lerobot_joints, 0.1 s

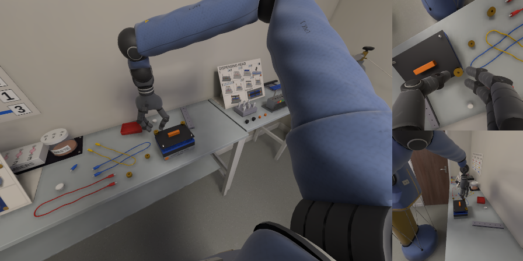R joints 119 26 -114 110 -72 21 106, 705 -65 143, 0 0 -100, 40 92 0, 31, tips 0 -27 176, 15 26 178, -15 27 178. Torso joints 618. Base. Camera 134 -37 591, 69 -29 -66, -39 -92 0
{"j1.pos": 118.9, "j2.pos": 25.6, "j3.pos": -113.5, "j4.pos": 110.3, "j5.pos": -71.6, "j6.pos": 20.7, "j7.pos": 106.3, "grip.pos": 21, "thumb_x.pos": 0.0, "thumb_y.pos": -27.4, "thumb_z.pos": 176.2, "index_x.pos": 15.2, "index_y.pos": 26.3, "index_z.pos": 177.8, "middle_x.pos": -15.2, "middle_y.pos": 26.5, "middle_z.pos": 178.1, "t1.pos": 617.9, "forward.pos": 0.0, "left.pos": 0.0, "turn_left.pos": 0.0}

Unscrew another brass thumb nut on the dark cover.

{"j1.pos": 118.4, "j2.pos": 25.6, "j3.pos": -113.6, "j4.pos": 110.4, "j5.pos": -71.4, "j6.pos": 20.2, "j7.pos": 106.3, "grip.pos": 21, "thumb_x.pos": 0.0, "thumb_y.pos": -27.9, "thumb_z.pos": 176.2, "index_x.pos": 15.2, "index_y.pos": 26.8, "index_z.pos": 177.7, "middle_x.pos": -15.2, "middle_y.pos": 27.0, "middle_z.pos": 178.1, "t1.pos": 617.9, "forward.pos": 0.0, "left.pos": 0.0, "turn_left.pos": 0.0}
